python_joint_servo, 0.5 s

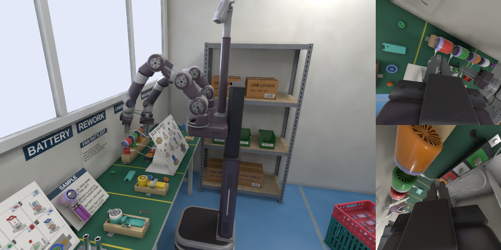R joints -7 34 54 58 39 41 16, 482 -47 146, -4 41 -91, -65 -70 -29, 12. L joints 5 34 11 104 46 23 -32, 517 165 253, 27 -26 -93, 19 -93 32, 15. Torso joints 828. Base. Camera -110 1337 744, 19 -92 -33, -98 -20 2
right.servo_j([-0.117, 0.594, 0.938, 1.007, 0.680, 0.710, 0.274])
right.gripper.move(0.012)
left.servo_j([0.087, 0.589, 0.183, 1.815, 0.796, 0.410, -0.562])
left.gripper.move(0.015)
torso.move(0.828)
base.move(0.000, 0.000, 0.000)

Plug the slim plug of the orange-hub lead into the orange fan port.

right.servo_j([-0.083, 0.524, 1.153, 0.995, 0.556, 0.286, -0.138])
right.gripper.move(0.000)
left.servo_j([-0.173, 0.966, 0.106, 1.586, 0.301, 0.672, -0.035])
left.gripper.move(0.000)
torso.move(0.833)
